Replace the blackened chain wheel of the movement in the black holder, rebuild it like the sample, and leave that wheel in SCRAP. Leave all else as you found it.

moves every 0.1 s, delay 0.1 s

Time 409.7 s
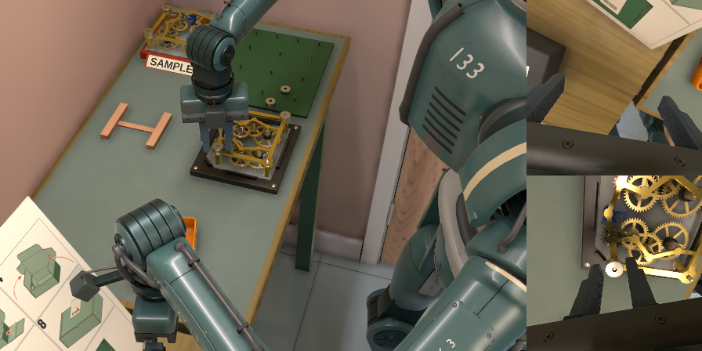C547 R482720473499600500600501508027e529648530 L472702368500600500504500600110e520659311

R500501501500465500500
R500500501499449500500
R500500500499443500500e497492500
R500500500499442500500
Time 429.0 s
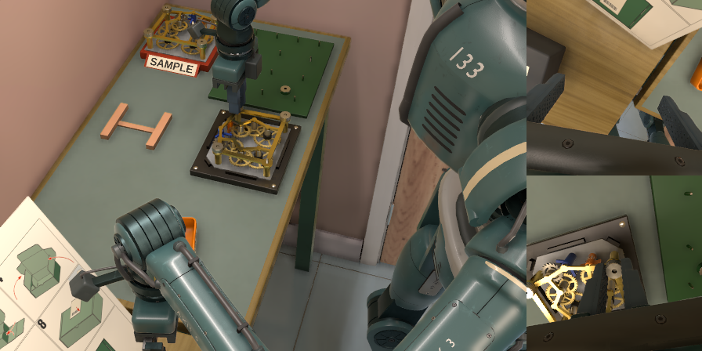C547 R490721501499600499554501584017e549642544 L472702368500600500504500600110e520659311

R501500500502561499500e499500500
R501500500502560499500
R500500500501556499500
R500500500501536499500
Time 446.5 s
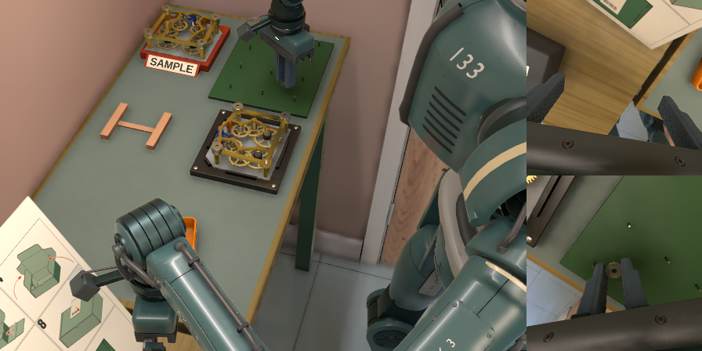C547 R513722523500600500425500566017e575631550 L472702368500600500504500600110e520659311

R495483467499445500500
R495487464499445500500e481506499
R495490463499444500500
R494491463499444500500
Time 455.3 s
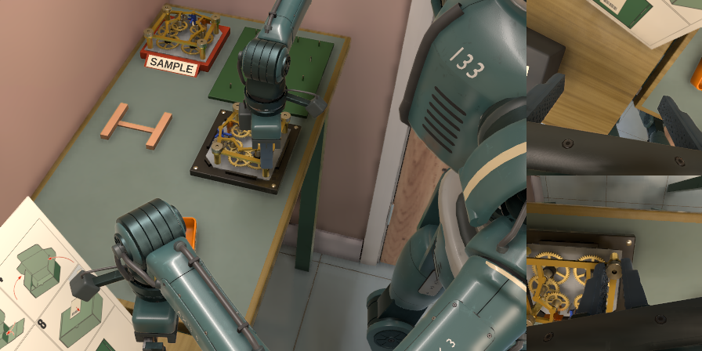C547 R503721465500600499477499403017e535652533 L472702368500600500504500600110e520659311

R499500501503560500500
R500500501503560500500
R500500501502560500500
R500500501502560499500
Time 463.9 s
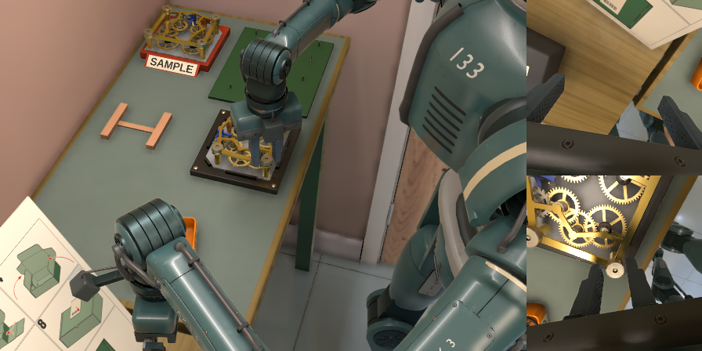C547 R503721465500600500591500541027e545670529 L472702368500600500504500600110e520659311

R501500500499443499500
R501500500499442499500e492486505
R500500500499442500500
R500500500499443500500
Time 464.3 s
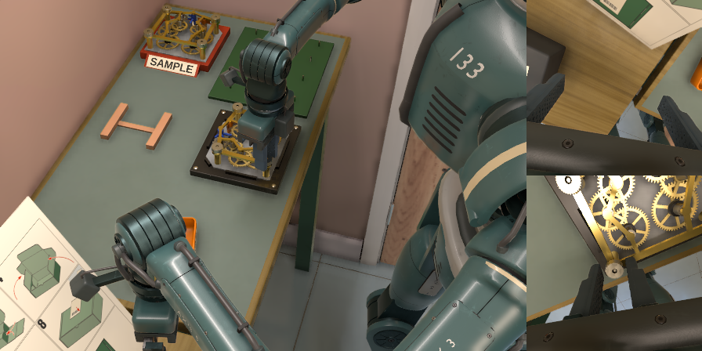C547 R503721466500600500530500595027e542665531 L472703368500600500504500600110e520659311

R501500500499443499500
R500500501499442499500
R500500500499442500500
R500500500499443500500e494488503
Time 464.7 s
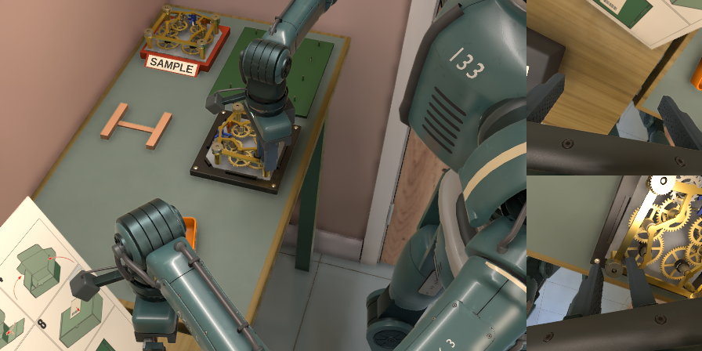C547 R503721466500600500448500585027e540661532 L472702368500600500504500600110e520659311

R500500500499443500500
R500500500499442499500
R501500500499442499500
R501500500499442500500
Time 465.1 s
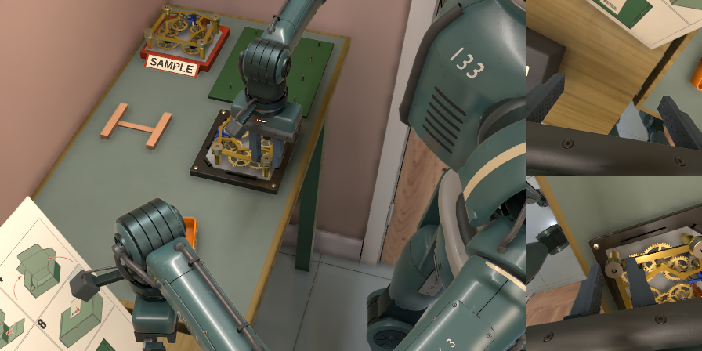C547 R504721465500600500401500517027e538657533 L472702368500600500504500600110e520659311

R500500500498442500500
R500500500498443499500
R500500500499443499500e494490500
R500500500499442500500
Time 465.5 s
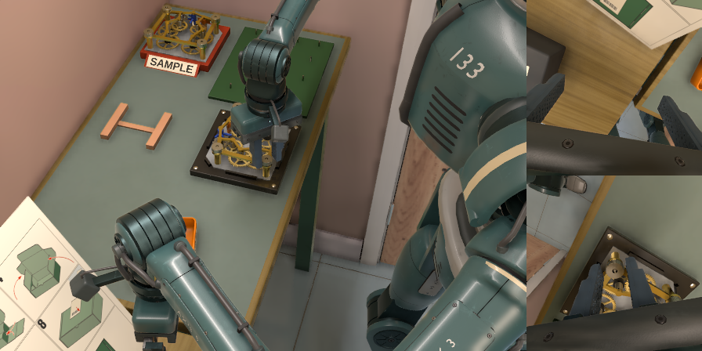C547 R504721466501600500423501437027e536653533 L472702368500600500504500600110e520659311

R500500500499442500500
R501500500498443500500
R500500500498443500500
R500500500499455500472
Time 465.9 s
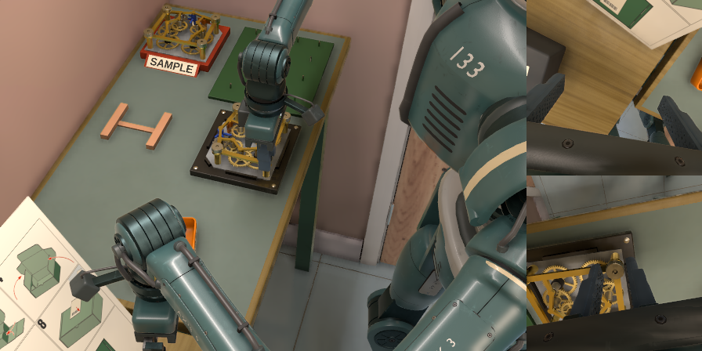C547 R504721465500600500487500401027e534651533 L472702368500600500504500600110e520659311

R500500500500478500500
R500500500500494500500
hold
R500500500500513500500
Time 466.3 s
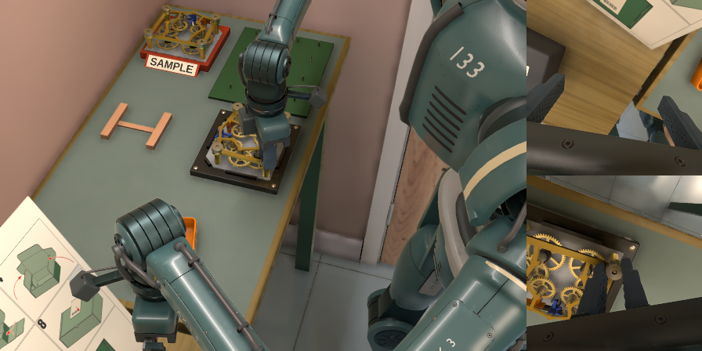C547 R504721466500600500528500404018e534650533 L472702368500600500504500600110e520659311

R500500500501535500500e501502501
R500500500501551500500
R500500500502556500500
R500500501502557500500
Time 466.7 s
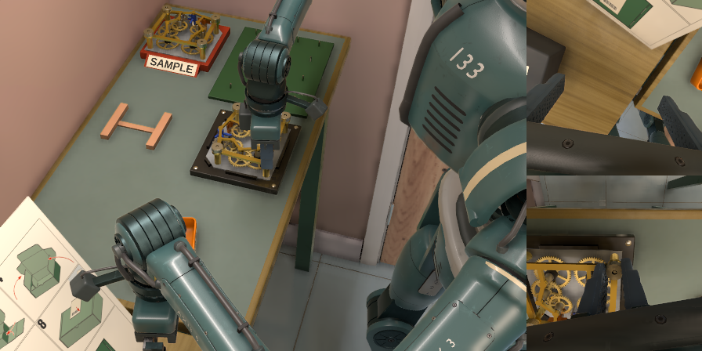C547 R504721465500600499484500401017e534651533 L472703368500600500504500600110e520659311

R500500501502557500500
R500500501502556500500
R500499501502556500500
R500499501502557499500
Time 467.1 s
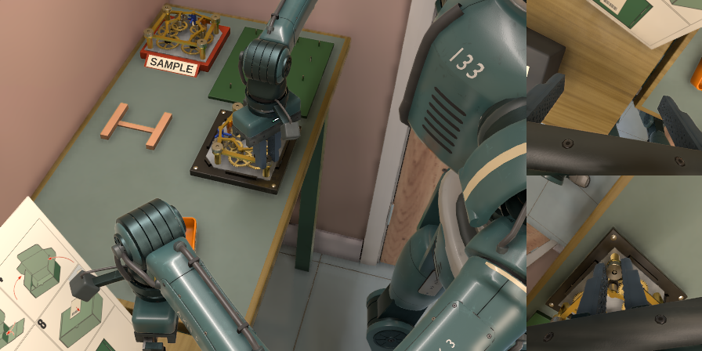C547 R504721465500600499411499455017e537656533 L472702368500600500504500600110e520659311

R500499501502557499500
R500499501502557499500e502505498
R500499501502557500500
R500499501502556500500
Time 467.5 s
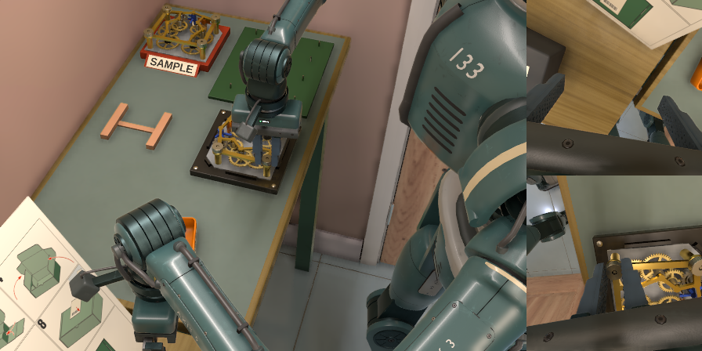C547 R504721465500600499407500537017e539659533 L472702368500600500504500600110e520658311

R500499500502556500500
R500499500501557500500
R500499500501557500500
R500499500501556500500
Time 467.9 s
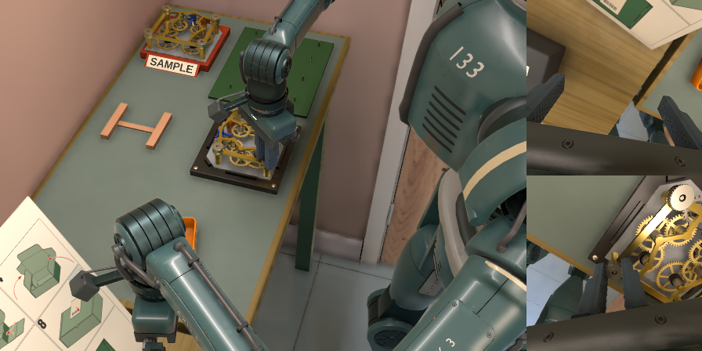C547 R504722466500600499466500594017e541663532 L472702368500600500504500600110e520659311

R500499499501556500500
R500499499502557500500e503509497
R500499499502557500500
R500499499501556500500
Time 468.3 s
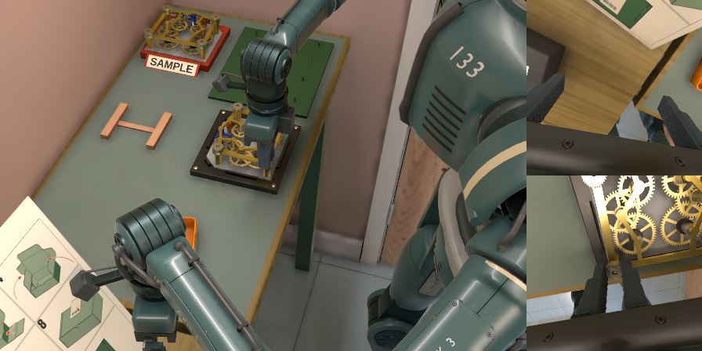C547 R504722466500600500547500588017e544667530 L472702368500600500504500600110e520659311

R500499499501556500500
R500499498501545500500
R500499499501523500500
R500499499
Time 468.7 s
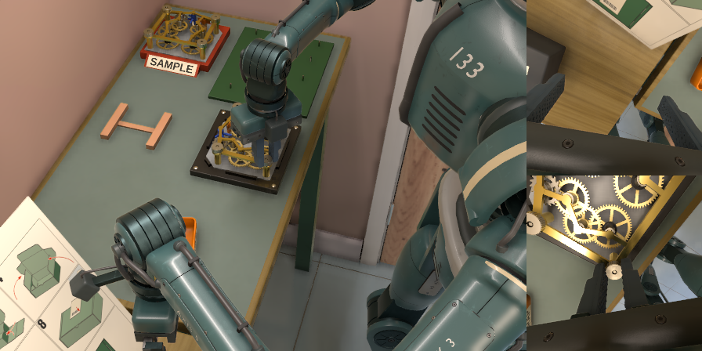C547 R504722466500600500593500538018e546671529 L472702368500600500504500600110e520659311

hold
hold
R500499499500501500510
hold
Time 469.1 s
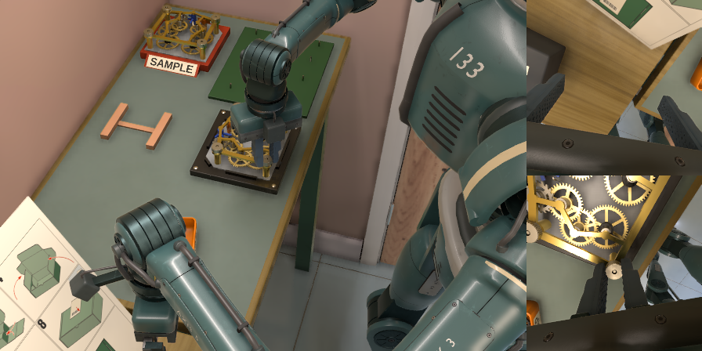C547 R504722466500600501593500536018e545671529 L472702368500600500504500600110e520659311

hold
hold
R500497501
R500490500
R497483499500492500500
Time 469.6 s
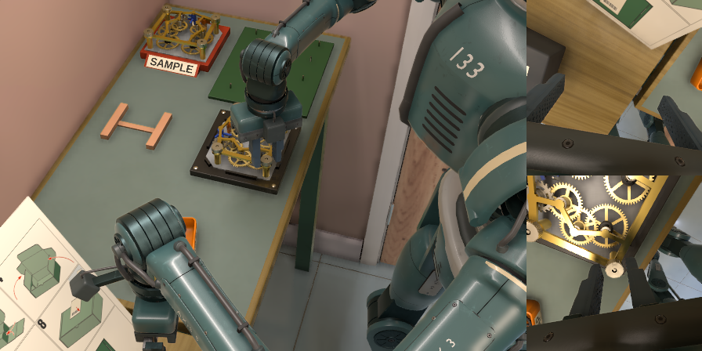C547 R504721466500600501593500536028e545671528 L472702368500600500504500600110e520659311

R493479497499477500500
R484476493499466500538e478487495
R472475488500463500500e469486487
R463477484500463500500
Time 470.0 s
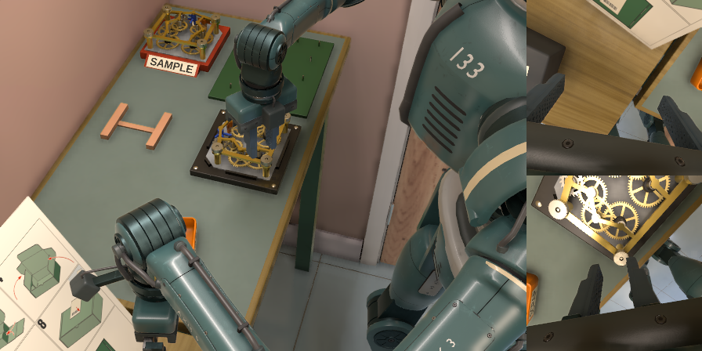C547 R498711463499600500575500566038e536666526 L472702368500600500504500600110e520659311

R460481482499463500500
R460484482499462500500
R461486482500462500500
R465489484500463500500
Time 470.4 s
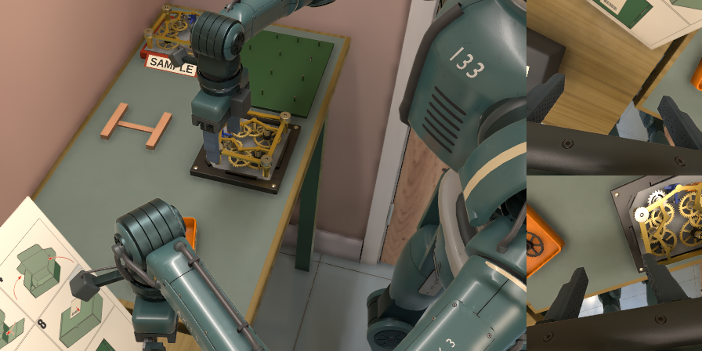C547 R484703457500600500535500594066e526662519 L472702368500600500504500600110e520659311

R473493488499463500500
R483496493499471500500
R493498497500485500500
hold
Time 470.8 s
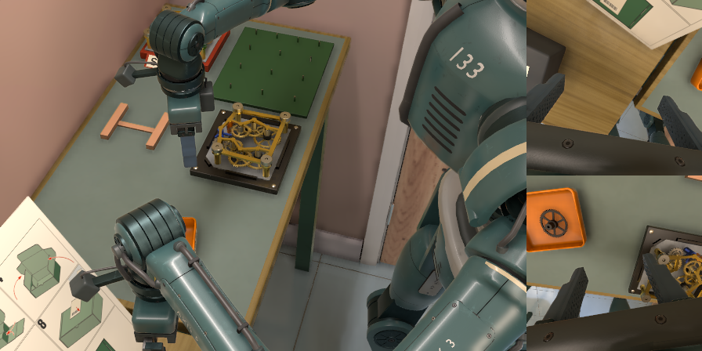C547 R471700452500600500482500598066e517657511 L472702368500600500504500600110e520659311

hold
hold
hold
R501501500
hold
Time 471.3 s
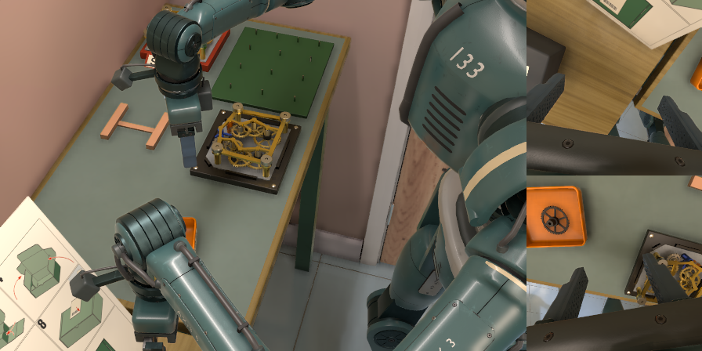C547 R472700452500600500481500598066e517658511 L472702368500600500504500600110e520659311

hold
R500500501
hold
hold
hold
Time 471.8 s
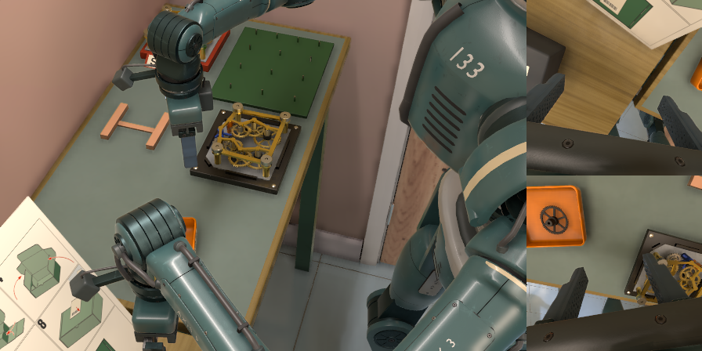C547 R472700452500600500481500598066e517658511 L472702368500600500504500600110e520659311

hold
hold
hold
hold
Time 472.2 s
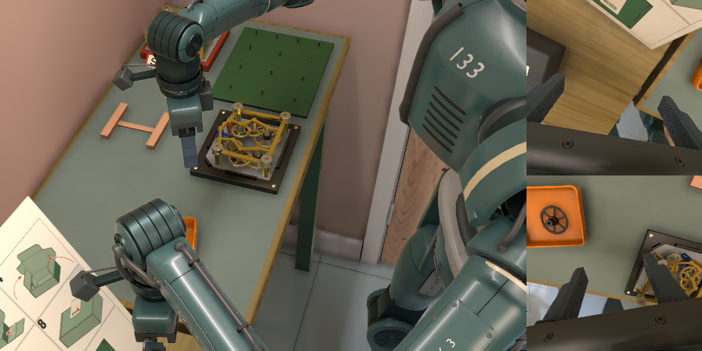C547 R472700452500600500481500598066e517658511 L472702368500600500504500600110e520659311

hold
hold
hold
hold
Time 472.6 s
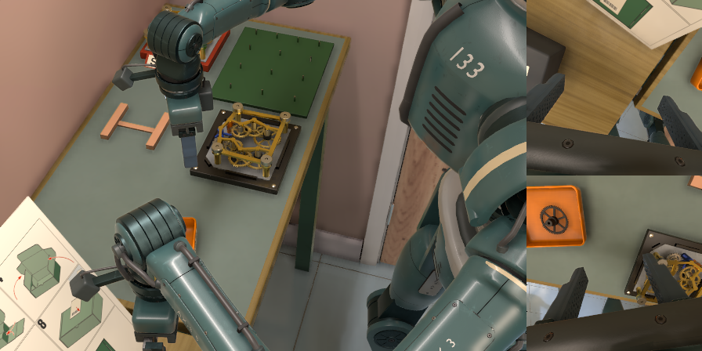C547 R472700452500600500481500598066e517658511 L472702368500600500504500600110e520659311

done
